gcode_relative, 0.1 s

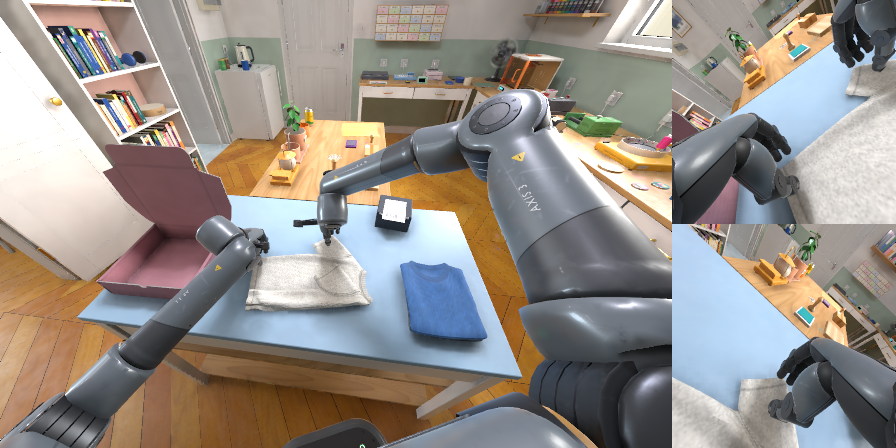R 637 -124 41, 0 0 -100, 97 -24 0, 32, tips 17 22 124, 26 71 124, 6 71 124, -15 71 121. L 613 95 36, -1 -2 -100, -98 22 1, 32, tips 17 -23 123, 26 -71 125, 6 -71 125, -15 -71 121. Base. Head -14 43. Camera 130 -21 579, 71 -18 -68, -25 -97 0

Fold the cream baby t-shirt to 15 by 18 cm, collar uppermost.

T1 G91 G1 X0.6 Y0.3 Z-3.7 A0.0 B0.0 C0.0 S32.0
T2 G91 G1 X0.2 Y0.1 Z-3.5 A0.0 B0.0 C0.0 S31.6
